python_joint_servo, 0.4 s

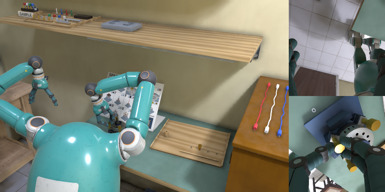R joints 151 40 -90 115 -64 90 -35, 360 -19 980, 15 -27 -95, 70 -65 30, 7, tips 0 -12 145, 12 12 147, -12 13 147. L joints 125 109 -53 121 -51 116 -37, 320 341 1095, 0 0 -100, 0 -100 0, 126, tips 0 75 145, 12 -74 147, -12 -74 147. Torso joints 376. Camera -834 -500 1815, 86 20 -46, 22 -98 0
right.servo_j([2.634, 0.693, -1.579, 2.007, -1.116, 1.577, -0.613])
right.gripper.move(0.007)
right.move_thumb(0.000, -0.012, 0.145)
right.move_index(0.012, 0.012, 0.147)
right.move_middle(-0.012, 0.013, 0.147)
left.servo_j([2.175, 1.899, -0.931, 2.117, -0.891, 2.017, -0.647])
left.gripper.move(0.126)
left.move_thumb(0.000, 0.075, 0.145)
left.move_index(0.012, -0.074, 0.147)
left.move_middle(-0.012, -0.074, 0.147)
torso.move(0.376)

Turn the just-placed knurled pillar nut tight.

right.servo_j([2.668, 0.694, -1.623, 2.006, -1.102, 1.540, 0.231])
right.gripper.move(0.000)
right.move_thumb(0.000, -0.005, 0.143)
right.move_index(0.012, 0.006, 0.144)
right.move_middle(-0.012, 0.006, 0.144)
left.servo_j([2.174, 1.899, -0.932, 2.119, -0.892, 2.016, -0.647])
